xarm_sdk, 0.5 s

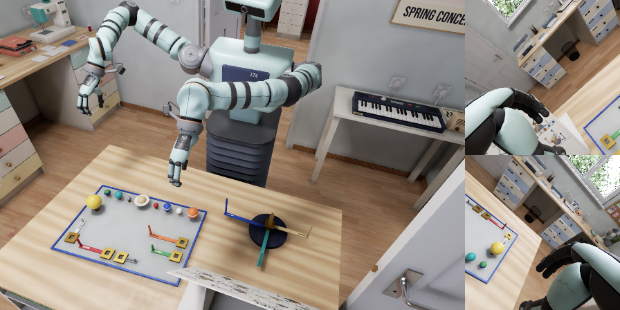R 405 -465 313, 0 0 -100, 98 -20 0, 43, tips 13 11 105, 20 67 105, 5 68 105. L 633 -39 353, 0 0 -100, -100 -6 0, 43, tips 13 -11 104, 20 -67 106, 5 -67 105. Base. Camera 1097 194 888, -73 -16 -67, -27 96 7
right.set_servo_cartesian([405.0, -464.6, 313.0, -179.9, -0.1, 78.4])
right.set_gripper_position(457)
right.move_thumb(12.6, 11.4, 104.6)
right.move_index(19.7, 67.0, 105.2)
right.move_middle(5.2, 67.7, 104.8)
left.set_servo_cartesian([633.2, -39.5, 352.8, 180.0, 0.0, -86.5])
left.set_gripper_position(458)
left.move_thumb(12.9, -11.1, 104.3)
left.move_index(19.8, -66.9, 105.5)
left.move_middle(5.3, -67.4, 105.1)
base.move(0.0, 0.0, 0.0)

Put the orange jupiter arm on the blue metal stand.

right.set_servo_cartesian([403.7, -462.9, 314.2, -179.9, 0.0, 78.4])
right.set_gripper_position(465)
right.move_thumb(12.7, 11.4, 104.6)
right.move_index(19.7, 67.2, 105.2)
left.set_servo_cartesian([632.7, -37.0, 353.9, 180.0, 0.0, -86.5])
left.set_gripper_position(460)
left.move_thumb(12.8, -10.9, 104.6)
left.move_index(19.8, -67.1, 105.6)
left.move_middle(5.3, -68.3, 105.3)
base.move(3.4, -0.4, -2.2)
